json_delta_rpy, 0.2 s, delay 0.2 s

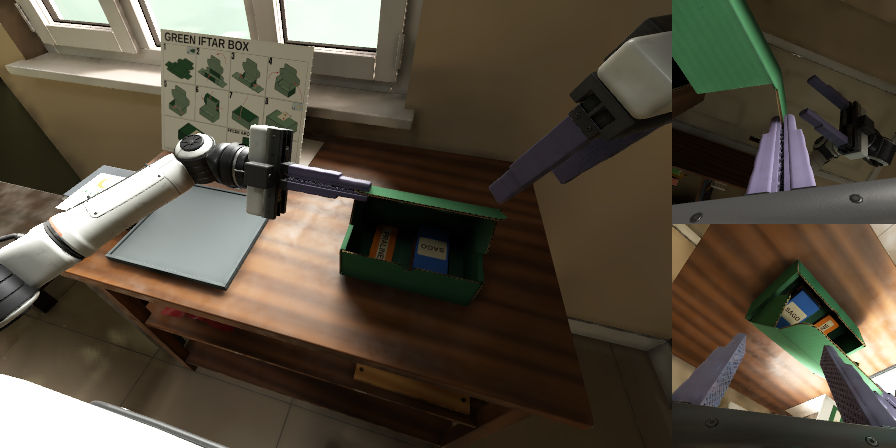R 475 -119 262, 29 22 -93, -62 79 -1, 84. L 463 82 206, 0 -100 0, 49 0 87, 2. Base. Head 17 47. Camera 146 23 480, 65 20 -73, 29 -96 0

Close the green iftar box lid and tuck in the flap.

{"right": {"position": {"x": 0.7, "y": 21.0, "z": 0.4}, "rotation": {"roll": -1.4, "pitch": 3.7, "yaw": 7.0}, "grip": 0.90}, "left": {"grip": 0.00}}
